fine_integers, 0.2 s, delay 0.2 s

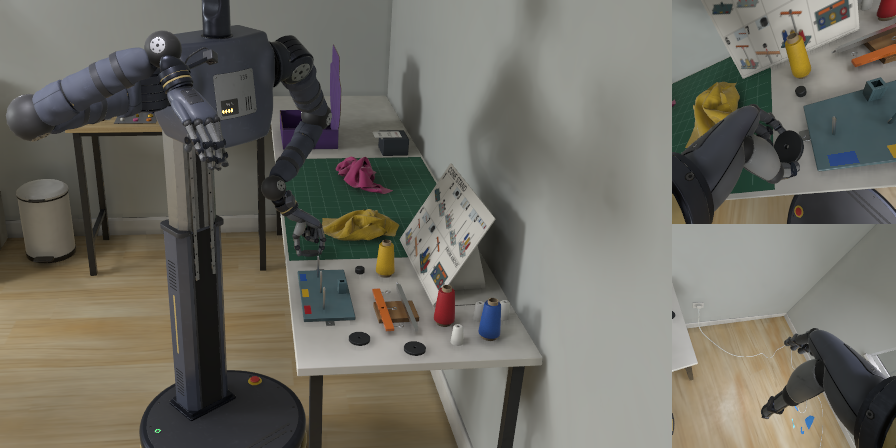R 439 -321 1359, 0 0 -100, 100 0 0, 96, tips 15 -12 123, 21 106 124, 4 106 125, -13 107 122, -28 104 102. L 142 240 837, 19 -15 -97, -39 -92 6, 32, tips 15 -15 124, 15 -79 125, 6 -45 63, -10 -42 57, -22 -42 51. Base. Camera 1683 -1169 1903, -65 64 -42, 69 72 2
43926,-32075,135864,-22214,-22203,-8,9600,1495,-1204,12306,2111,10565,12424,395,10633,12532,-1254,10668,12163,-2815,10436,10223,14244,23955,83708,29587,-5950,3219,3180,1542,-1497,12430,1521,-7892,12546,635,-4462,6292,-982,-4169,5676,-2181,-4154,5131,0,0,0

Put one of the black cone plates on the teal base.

43935,-32051,135888,-22211,-22208,-10,9600,1492,-1200,12307,2112,10562,12425,393,10631,12533,-1256,10666,12164,-2816,10434,10224,14344,24198,89694,29047,-9532,2493,1663,1635,-3505,12020,1721,-5792,12146,635,-4465,6353,-1063,-4209,5627,-2121,-4080,5188,6,0,-6
